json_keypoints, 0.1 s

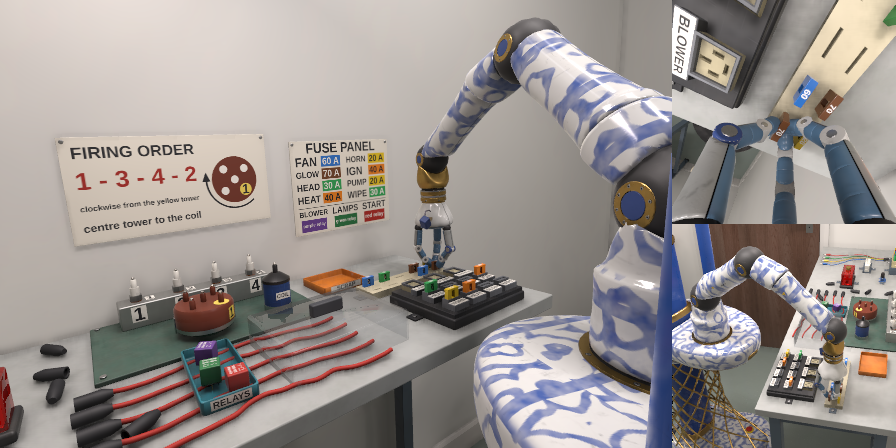R 608 -30 38, 0 -1 -100, 94 34 -1, 2, tips 0 -13 146, 7 4 144, -4 4 145. Base. Camera -212 417 304, 96 -24 -17, -25 -97 -6
{"arm": {"points": [607.7, -28.4, 158.3, 597.3, -33.5, 38.3, 617.8, -26.2, 38.2], "thumb": [0.0, -13.0, 145.5], "index": [6.6, 4.5, 144.0], "middle": [-3.9, 4.0, 145.3]}, "base": [0.0, 0.0, 0.000]}

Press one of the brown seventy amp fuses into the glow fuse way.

{"arm": {"points": [607.9, -28.3, 169.0, 575.2, -41.4, 49.2, 640.2, -18.2, 48.8], "thumb": [0.0, 23.0, 116.5], "index": [-31.4, -18.0, 98.3], "middle": [34.1, -20.0, 96.3]}}
